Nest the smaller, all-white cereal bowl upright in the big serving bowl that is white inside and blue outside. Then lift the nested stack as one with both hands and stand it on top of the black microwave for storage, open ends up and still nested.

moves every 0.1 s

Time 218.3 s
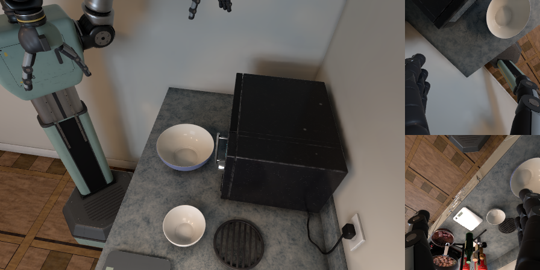C546 R403607404500600500580500560126t500425645i523574647m500574647r477574647e324542408 L506597494500600500420500441126t500576645i523426647m500426647r477426647e430542501

R498499500 L498499500
Lt500502499i500498499m500498499r500498499
Lt500510494i500490495m500490495r500490495
Lt500519487i500480489m500480489r500480489
Lt500524482i500476484m500476484r500476484
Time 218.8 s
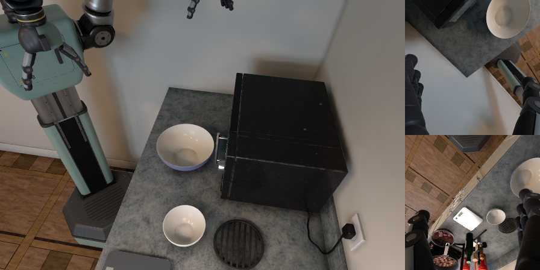C546 R403607404500600500580500560126t500425645i523574647m500574647r477574647e324542408 L506597494499600500420500441126t500586638i523413640m500413640r477413640e430542501

Lt500520484i500480486m500480486r500480486
hold
Li500495496m500495496r500495496
R498500501
Lt500499501
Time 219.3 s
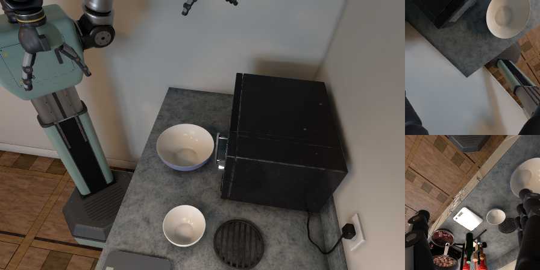C546 R403607404500600500580500560126t500425645i523574647m500574647r477574647e324542408 L506597494499600500420500441126t500602625i523398629m500398629r477398629e430542501

R497501500500499499500t500503500i500496500m500496500r500496500 L496502495t500495504i500504502m500504502r500504502
R497503499500497498500t500507500i500493500m500493500r500493500 L493508486501500500500t500494505i500506503m500506503r500506503e495499477
R497507498500495497500t500510500i500490500m500490500r500490500e492502489 L490514474502501500500i500505503m500505503r500505503e489499466
R496511496500492496500t500511500i500490500m500490500r500490500 L488519463503501500500i500501501m500501501r500501501e485500462
R496512496500491496500t500509499i500490499m500490499r500490499 L487523458503501501500t500492506i500503502m500503502r500503502e486502462
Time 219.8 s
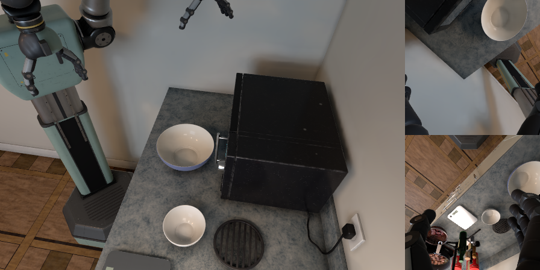C546 R402611403504600500574497567108t500436646i523561647m500561647r477561647e320544403 L503604481498600503419501441126t500597630i523404632m500404632r477404632e425542488

R497513497500490495500t500507499i500490499m500490499r500490499 L487525457502502501500t500501500i500501501m500501501r500501501e491506464
R498513499500490495500t500506500i500489500m500489500r500489500 L488527458502502501500t500497502i500503502m500503502r500503502
R498513499499490495500t500506500i500489500m500489500r500489500 L489527459t500502498i500499499m500499499r500499499
R497513499499490495500t500507500i500489500m500489500r500489500 L489527458501502500500
R496514499499489495500t500509500i500488500m500488500r500488500 L488527458501503500500i500499499m500499499r500499499
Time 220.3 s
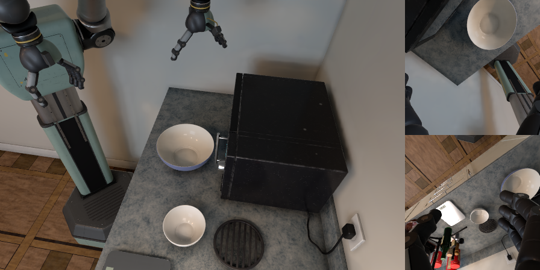C546 R402619402513599501559492580083t500445645i523545646m500545646r477545646e314547392 L497620457497600507417502445126t500595631i523405633m500405633r477405633e420547469

R496514497499489494500t500509500i500488500m500488500r500488500 L487527457500503501500
R496514497499490494500t500510500i500489500m500489500r500489500 L488527457500502501500
R497514497498490495500t500510500i500495500m500495500r500495500 L490528458500503500500t500501500
R497515498498489495500t500510500i500496500m500496500r500496500 L491529459499503500500
R497515498498489495500t500510500 L491529460499503501500
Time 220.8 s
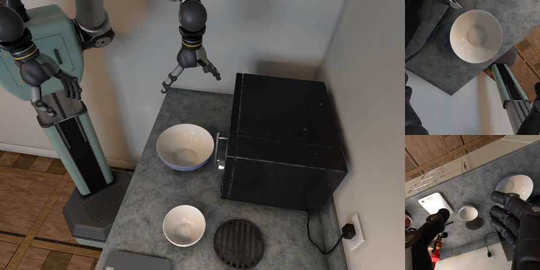C546 R401626400522598501542489590061t500456645i523535647m500535647r477535647e308552384 L492634435496600508414501449126t500597630i523405633m500405633r477405633e419554456

R497515498498489494500t500501500i500499500m500499500r500499500e490507489 L492529460498504501500
R497515498497489494500t500507498i500495499m500495499r500495499 L493530460498505500500
R497515498497489494500t500502499i500499500m500499500r500499500 L492530461497504500500
R497516497497489494500t500505500 L492531461497504500500
R497516497496489494500t500508499i500498500m500498500r500498500 L494532460497505500500
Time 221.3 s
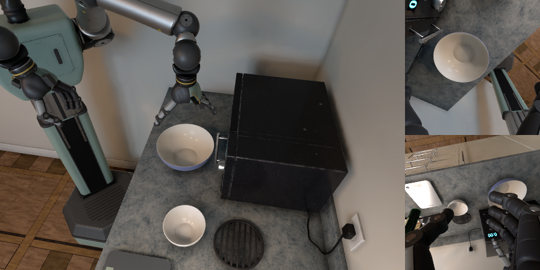C546 R400636398533594502519491598051t500463645i523532646m500532646r477532646e302556378 L488653411495600505410498457126t500597630i523405633m500405633r477405633e422564445

R497516497496489494500t500515498i500493499m500493499r500493499 L495532461496506500500e509528480
R498517498496488494500t500501500i500501500m500501500r500501500 L495532462495506500500e509530480
R498517498495488494500 L495533462494506500500e508532480
R497517498495489494500 L496533463494507499500
R497517498495488493500 L497534464494507499500
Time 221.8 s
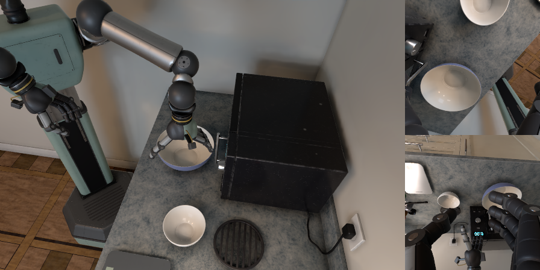C546 R400646396544590502496499600047t500467644i523532646m500532646r477532646e298562372 L486672389496600496405495469126t500597630i523405633m500405633r477405633e426579435

R497517498494488493500 L498535464493507499500e510536486
R497518497494488493500i500501500m500501500r500501500 L499536465492508498500e509538486
R498519497494488493500 L500536465491509498500e509538489
R498519497493489493500 L502536466490509497500e512539491
R498518498492489493500 L502537467490509497500e511542493
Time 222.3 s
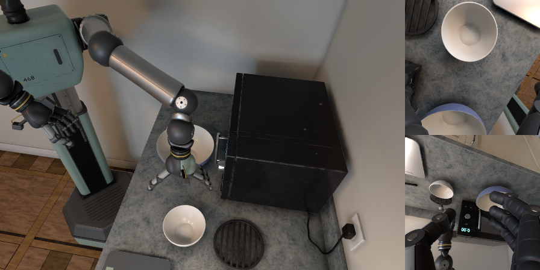C546 R399656393555584502475514596049t500466645i523533646m500533646r477533646e293569365 L486693368497598482401494485126t500597630i523405633m500405633r477405633e431599428

R497519498492488493500 L503537469490509496500e511543495
R497518498493489493500 L504536471489509496500e511542498
R498515499494491494500 L504530477490508496500
R498511499495493496500 L503522484492506497500
R499506501497496498500 L502511491495504498500
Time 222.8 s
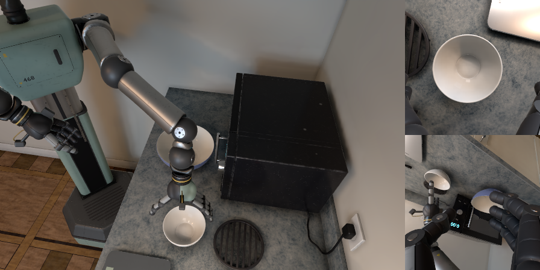C546 R398664391563578503461528588049t500466645i523533646m500533646r477533646e290578360 L487709354499594467400499500126t500597630i523405633m500405633r477405633e435617427

L501504499
hold
hold
hold
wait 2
L499498503
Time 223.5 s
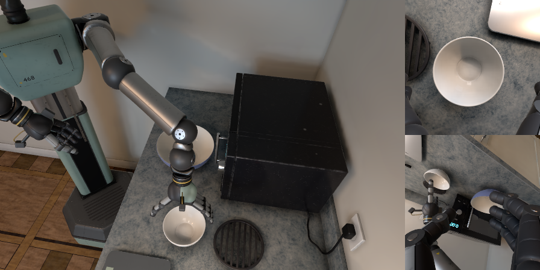C546 R398665392563578503460528587049t500466645i523533646m500533646r477533646e290579360 L488710354499594466400499501126t500597630i523405633m500405633r477405633e436619427

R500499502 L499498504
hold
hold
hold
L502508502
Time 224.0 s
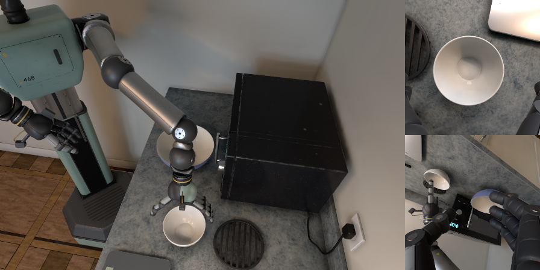C546 R398665392563578503460528587049t500466645i523533646m500533646r477533646e290579360 L488710354499594466400500501126t500597630i523405633m500405633r477405633e435618427

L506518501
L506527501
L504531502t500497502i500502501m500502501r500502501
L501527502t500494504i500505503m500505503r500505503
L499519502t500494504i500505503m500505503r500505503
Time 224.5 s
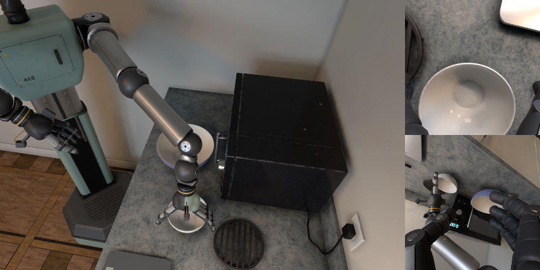C546 R398665392563578503460528587049t500466645i523533646m500533646r477533646e290579360 L491725353499594467400499501126t500594633i523408635m500408635r477408635e444632433

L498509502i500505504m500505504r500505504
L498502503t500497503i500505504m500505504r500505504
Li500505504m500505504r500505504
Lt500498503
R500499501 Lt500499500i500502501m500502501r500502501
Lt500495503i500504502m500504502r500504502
